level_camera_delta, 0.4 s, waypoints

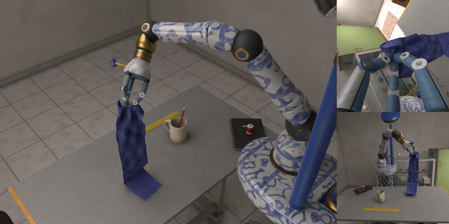R -142 733 925, -30 69 -66, 53 70 48, 0, tips 0 -7 148, 8 5 148, -4 6 147. Camera 1191, -1 64 77, 100 1 0

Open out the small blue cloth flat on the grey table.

R489385467477531496542t500530479i465479468m533478467
